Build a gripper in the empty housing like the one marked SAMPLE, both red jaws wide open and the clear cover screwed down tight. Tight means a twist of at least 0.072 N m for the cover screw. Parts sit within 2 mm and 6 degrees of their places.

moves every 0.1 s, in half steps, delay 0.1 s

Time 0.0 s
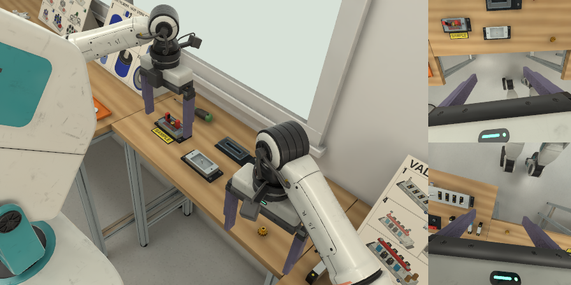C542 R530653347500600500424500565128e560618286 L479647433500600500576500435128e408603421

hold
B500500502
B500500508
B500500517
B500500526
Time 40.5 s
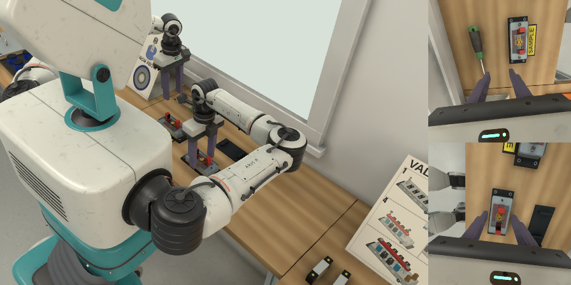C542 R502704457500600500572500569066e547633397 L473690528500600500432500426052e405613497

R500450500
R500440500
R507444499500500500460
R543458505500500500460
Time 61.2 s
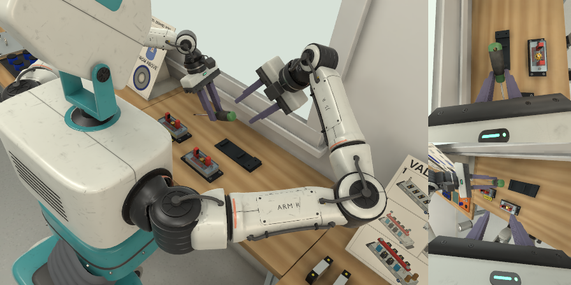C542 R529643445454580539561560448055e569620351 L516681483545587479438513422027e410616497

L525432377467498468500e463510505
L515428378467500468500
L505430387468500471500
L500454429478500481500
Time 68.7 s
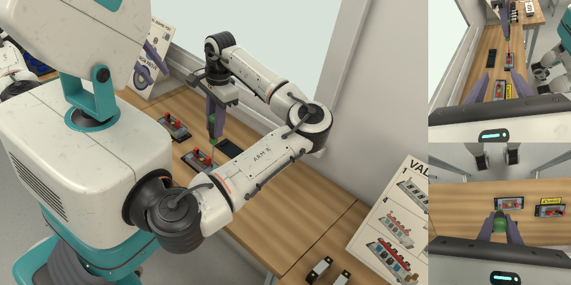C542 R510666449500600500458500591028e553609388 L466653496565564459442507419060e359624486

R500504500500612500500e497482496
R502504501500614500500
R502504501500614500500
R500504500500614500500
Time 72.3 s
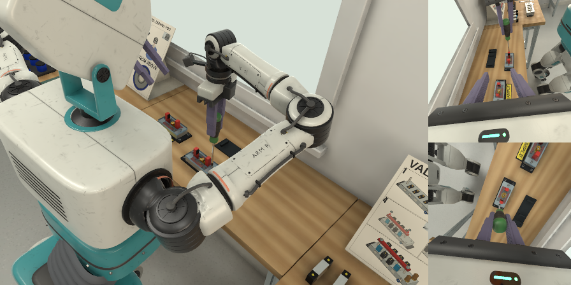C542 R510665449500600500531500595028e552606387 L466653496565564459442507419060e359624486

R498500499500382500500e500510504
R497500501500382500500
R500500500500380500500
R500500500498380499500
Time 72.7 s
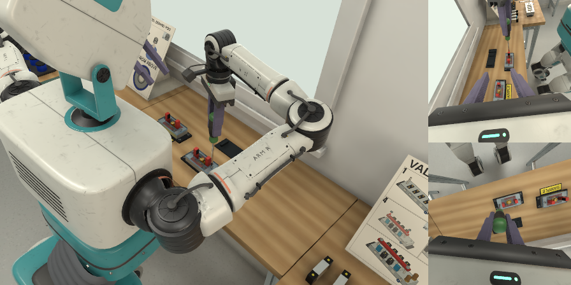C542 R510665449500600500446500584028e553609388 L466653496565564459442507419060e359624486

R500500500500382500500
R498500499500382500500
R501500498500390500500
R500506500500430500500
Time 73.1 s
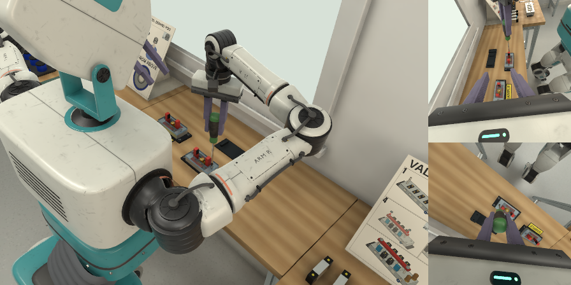C542 R510665449500600500401500513028e553613389 L466653496565564459442507419060e359624486

R500512500500482500500
R500508500500544500500
R500504500500592500500e500486496
R500504500500614500500
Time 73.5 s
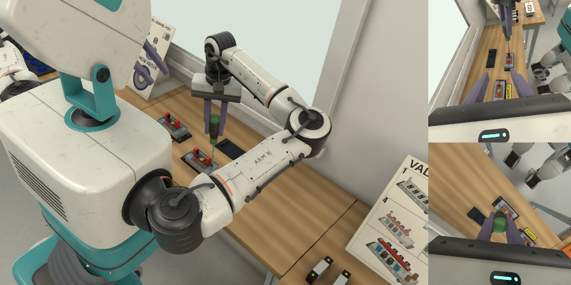C542 R510666449500600500407500535028e553612389 L466653496565564459442507419060e359624486

R500504500500618500500
R500504500500616500500
R502504501500616500500
R502504501500618500500
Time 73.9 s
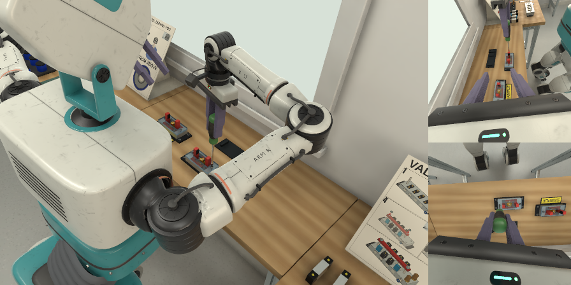C542 R510666449500600500467500594028e553609388 L466653496565564459442507419060e359624486

R500504500500618500500e498480495
R500504500500618500500
R500504500500618500500
R500504500500616500500
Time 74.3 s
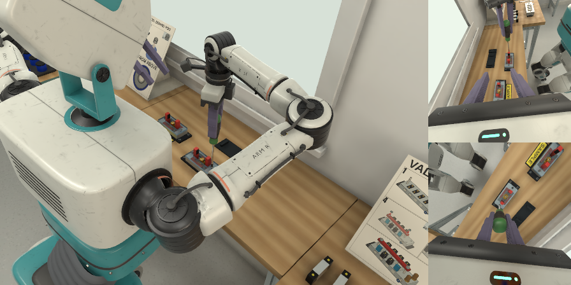C542 R510666449500600500551500586028e552605387 L466653496565564459442507419060e359624486

R500504500500616500500
R500504500500618500500
R500504500500618500500e495476493
R500504500500618500500
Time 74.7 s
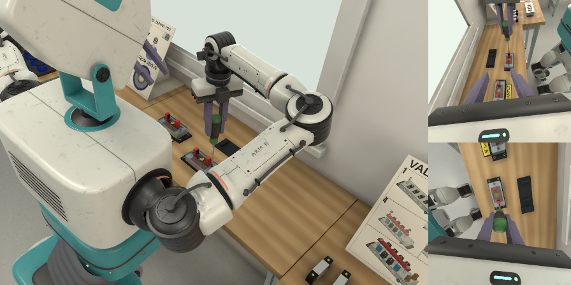C542 R510666449500600500599500516028e551601386 L466653496565564459442507419060e359624486

R500504500500616500500
R500504500500616500500
R500504500500618500500
R500504500501618498500
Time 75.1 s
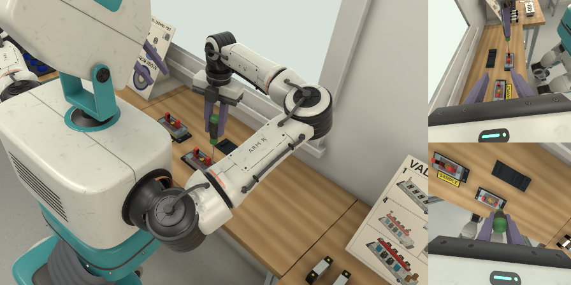C542 R510666449500600500575500434028e550597385 L466653496565564459442507419060e359624486

R500504500501616498500
R500504500500616500500e487470495
R500504500500610500500
R500504500500570500500
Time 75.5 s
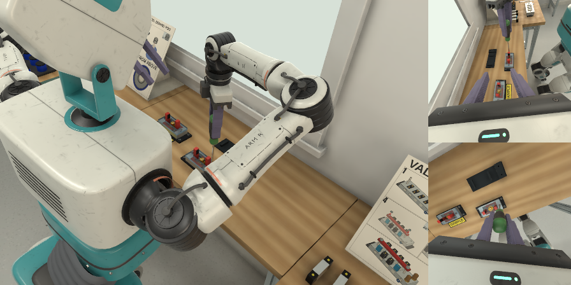C542 R510666449500600500500500400028e548591384 L466653496565564459442507419060e359624486

hold
hold
R500504500500500500500
hold
R500502500500494500500
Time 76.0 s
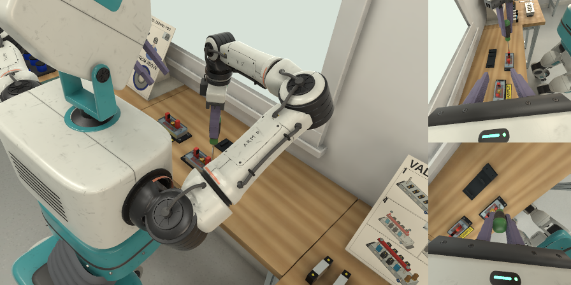C542 R510666449500600500489500401028e547590384 L466653496565564459442507419060e359624486

R500496500500462500500
R500492500500428500500
R500492500500402500500
R502496501500388500500
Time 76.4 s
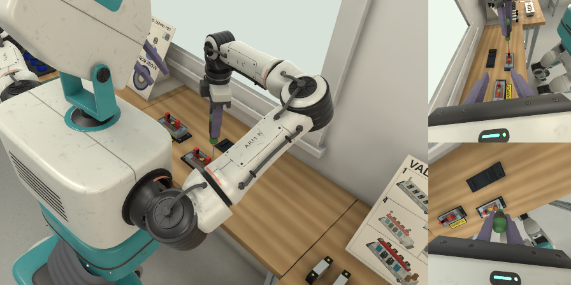C542 R510665449500600500536500407028e549593384 L466653496565564459442507419060e359624486

R502498501500382500500
R500500500500382500500
R500500500500382500500
R500500500500382500500e504518505
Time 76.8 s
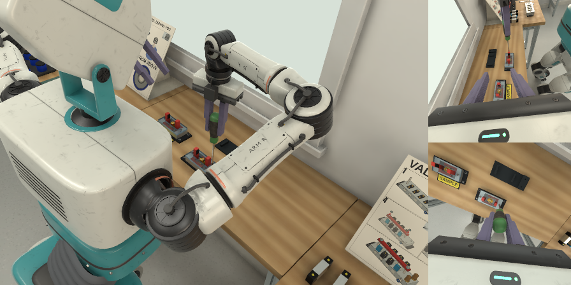C542 R510665449500600500595500469028e551599386 L466653496565564459442507419060e359624486

R500500500500382500500
R499498502499382502500
R500500500499380502500
R500500500500380500500
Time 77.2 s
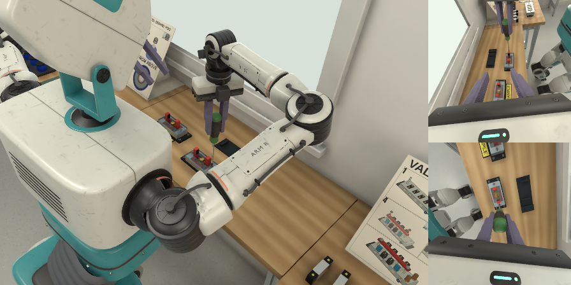C542 R510665449500600500584500555028e552604387 L466653496565564459442507419060e359624486

R500500500500382500500
R497500501500382500500e502514505
R498500499500382500500
R500500500500380500500
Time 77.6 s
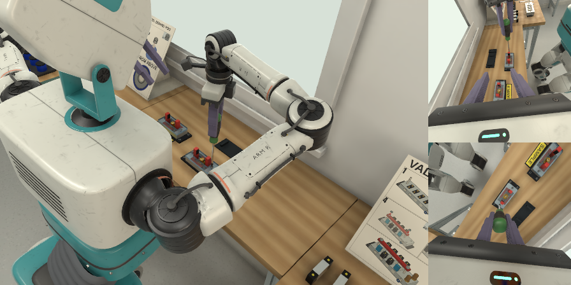C542 R510665449500600500510500600028e552607388 L466653496565564459442507419060e359624486

R500502500500380500500
R500500500500382500500
R498500499498382499500e501510503
R500498500498382499500
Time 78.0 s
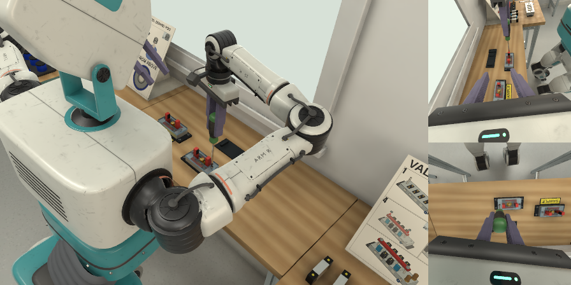C542 R510665449500600500428500570028e553611389 L466653496565564459442507419060e359624486

R500500500500382500500
R500502500500388500500
R500506500500430500500
R500510500500484500500
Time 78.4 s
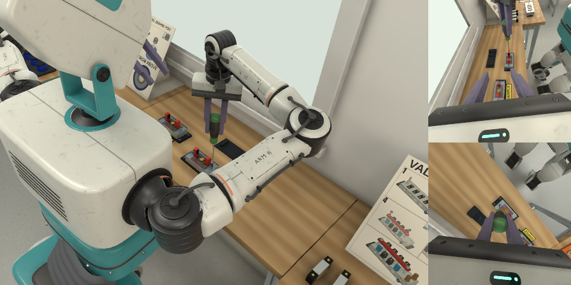C542 R510666449500600500400500503028e553614389 L466653496565564459442507419060e359624486

R500508500500544500500
R500504500500592500500
R500504500500614500500e501486494
R500504500500618500500
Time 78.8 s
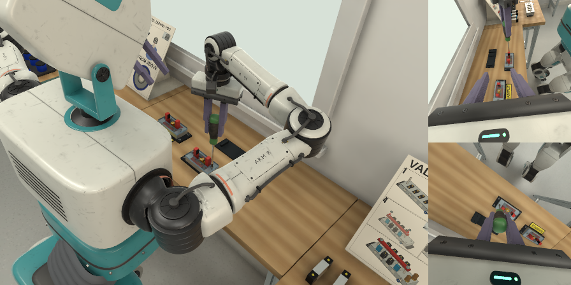C542 R510666449500600500416500555028e553612389 L466653496565564459442507419060e359624486

R500504500500618500500
R500504500500618500500
R500504500500618500500
R500504500500618500500e498482495
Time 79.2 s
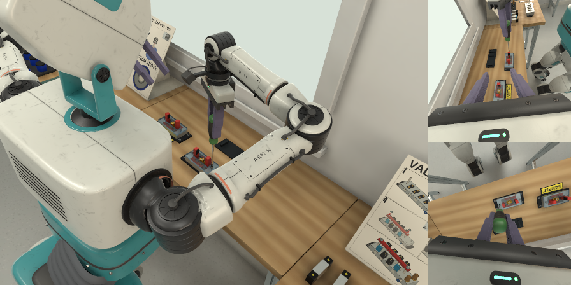C542 R510666449500600500488500599028e553610388 L466653496565564459442507419060e359624486

R500504500500618500500
R500504500500618500500
R500504500500618500500
R501504498500618500500
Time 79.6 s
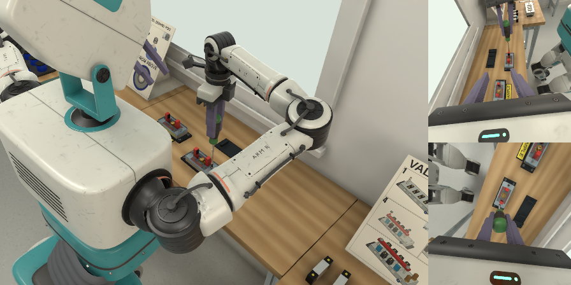C542 R510666449500600500569500573028e552606388 L466653496565564459442507419060e359624486

R501504498500618500500
R500504500500618500500e497478494
R500504500500618500500
R500504500500618500500
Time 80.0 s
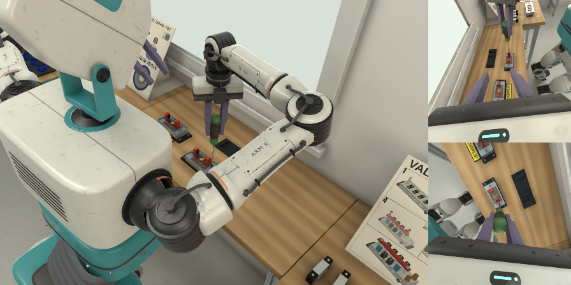C542 R510666449500600500600500494028e551602386 L466653496565564459442507419060e359624486

R500504500500616500500
R500504500500618500500
R500504500500618500500e491474495
R500504500500618500500 L500500500
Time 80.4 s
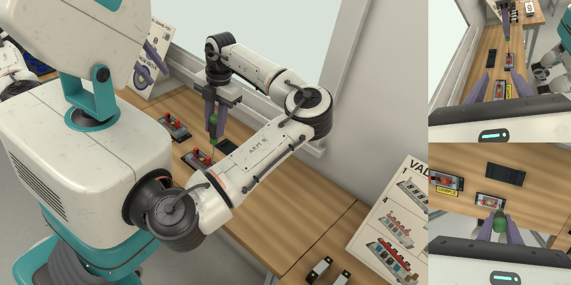C542 R510666449500600500560500420028e550597385 L466653496565564459442507419060e359624486

R498504499501618498500
R498504499501608498500
R500504500500568500500
R502504501499526502500
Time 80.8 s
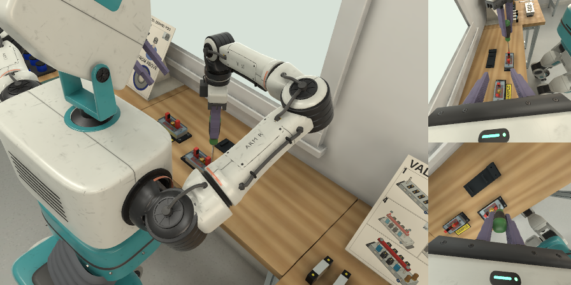C542 R510666449500600500492500400028e548593384 L466653496565564459442507419060e359624486

hold
hold
R500496500500464500500
R500492500500424500500
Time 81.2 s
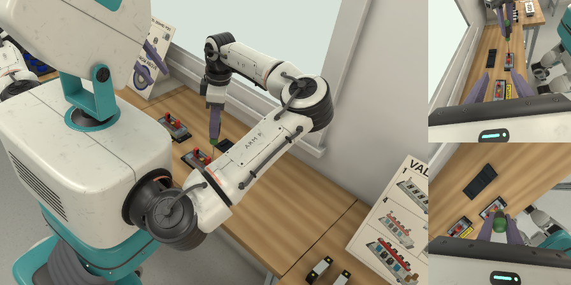C542 R510666449500600500500500400028e548593385 L466653496565564459442507419060e359624486

R500492500500400500500
R500496500500388500500
R500498500500384500500
R500500500500382500500e505516503
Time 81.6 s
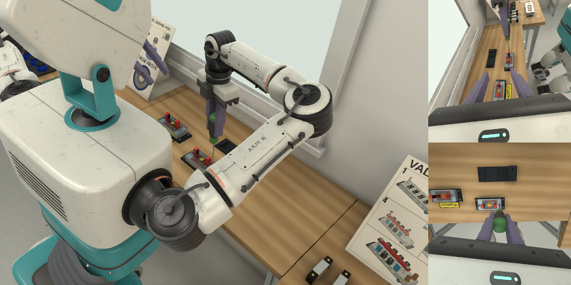C542 R510665449500600500572500431028e550598386 L466653496565564459442507419060e359624486

R500500500500382500500
R500500500500382500500
R500500500500380500500
R500500500500380500500
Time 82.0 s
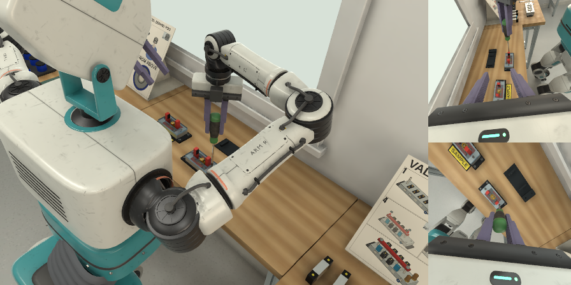C542 R510665449500600500599500514028e551602386 L466653496565564459442507419060e359624486

R500500500499382502500
R500500500499382502500
R499500502500382500500
R500500500500382500500e501510503
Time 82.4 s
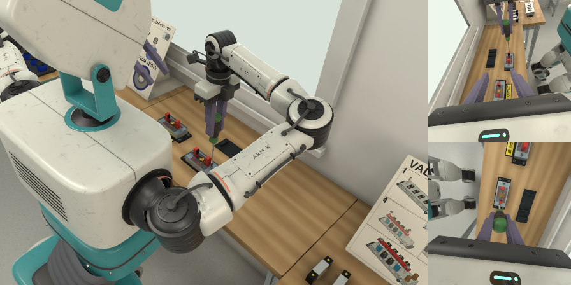C542 R510665449500600500552500585028e552607388 L466653496565564459442507419060e359624486

R500500500500380500500
R500500500500380500500
R500500500500382500500
R500498500500382500500
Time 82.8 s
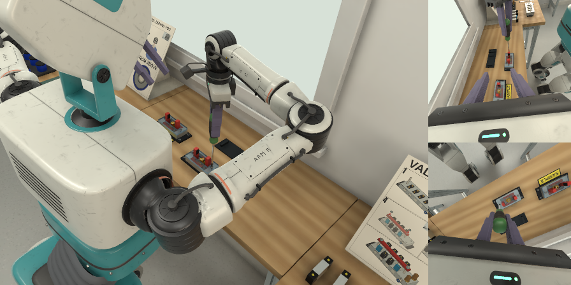C542 R510665449500600500466500594028e553610388 L466653496565564459442507419060e359624486

R498500499498382499500
R500500500500382500500
R500500500500380500500
R500500500500388500500e502508501
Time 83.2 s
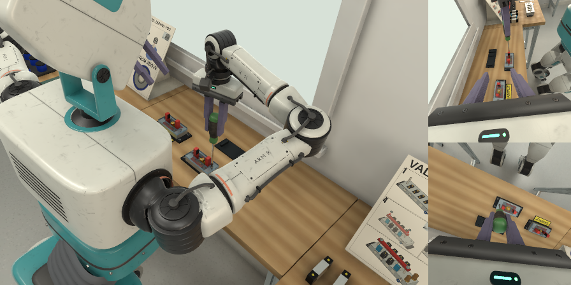C542 R510665449500600500405500532028e553614389 L466653496565564459442507419060e359624486

R498506499500430500500
R500512500500484500500
R500510500500546500500
R500504500500592500500
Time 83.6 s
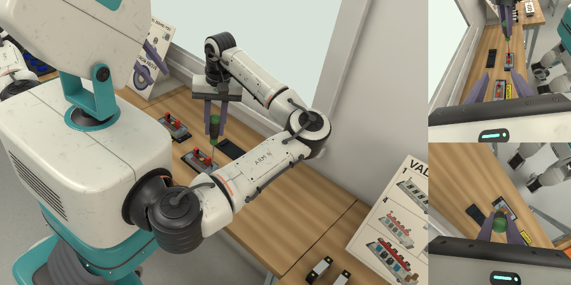C542 R510666449500600500401500517028e553614389 L466653496565564459442507419060e359624486

R500504500500612500500
R500504500500616500500
R500504500500618500500e497482496
R502504501500618500500
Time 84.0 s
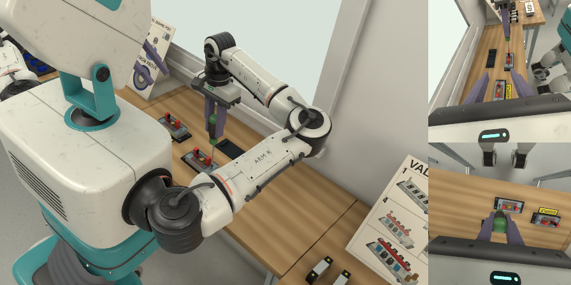C542 R510666449501600500447500585028e553611389 L466653496565564459442507419060e359624486

R502504501500618500500
R500504500500618500500
R500504500500620500500
R500504500500618500500
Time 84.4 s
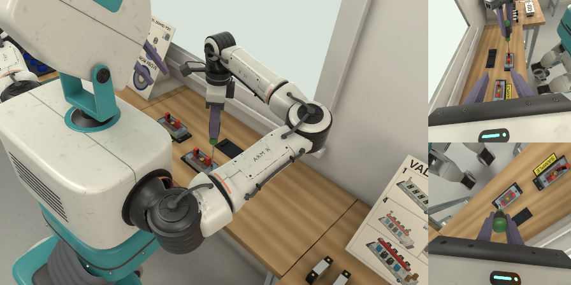C542 R510667449500600500531500595028e552609388 L466653496565564459442507419060e359624486

R500504500500618500500
R500504500500618500500e499480493
R501504498500618500500
R501504498500618500500
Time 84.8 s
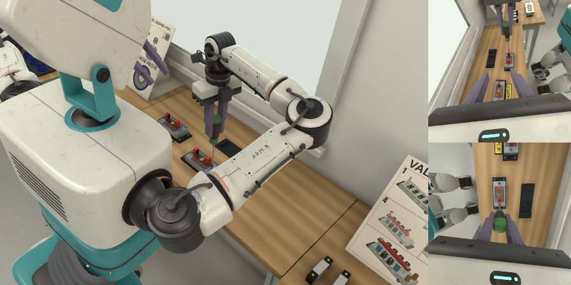C542 R510667449500600500593500537028e552605387 L466653496565564459442507419060e359624486

R500504500500618500500
R500504500500618500500
R500504500500618500500
R500504500500618500500
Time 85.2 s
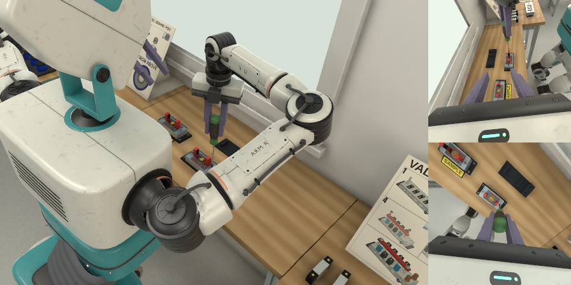C542 R510667449500600500588500453028e551601386 L466653496565564459442507419060e359624486

R500504500500618500500e491474495
R500504500500618500500
R500504500500618500500
R500504500498610499500
